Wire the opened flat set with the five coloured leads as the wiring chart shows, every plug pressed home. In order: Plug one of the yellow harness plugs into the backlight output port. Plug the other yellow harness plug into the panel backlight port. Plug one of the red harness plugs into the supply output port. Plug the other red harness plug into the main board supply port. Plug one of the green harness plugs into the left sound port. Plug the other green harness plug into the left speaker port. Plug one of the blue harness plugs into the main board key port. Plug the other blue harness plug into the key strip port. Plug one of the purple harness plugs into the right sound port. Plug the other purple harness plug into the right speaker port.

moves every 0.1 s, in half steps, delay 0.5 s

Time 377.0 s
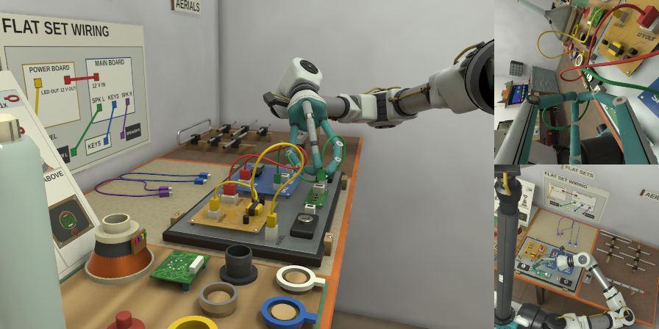C516 R529551414500543410523588541007t500494700i505506699m484505705e598542532

hold
hold
hold
hold
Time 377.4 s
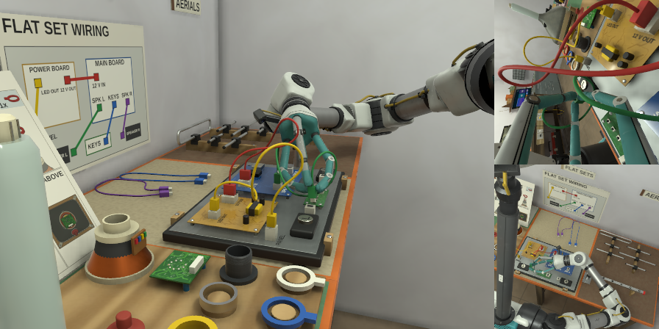C516 R526556410500541409527588540007t500494700i505506699m484505705e594546529

hold
hold
hold
R500498498
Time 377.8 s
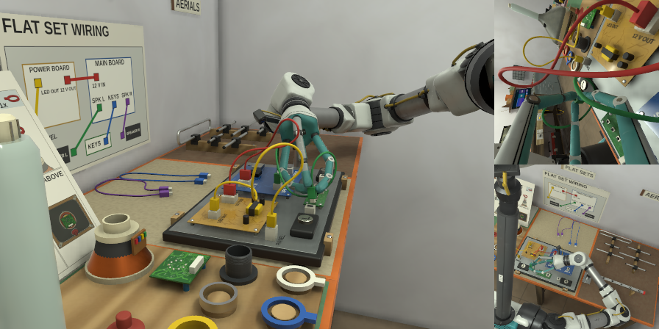C516 R526556410500541409527588540007t500494700i505506699m484505705e594546529

hold
hold
hold
hold
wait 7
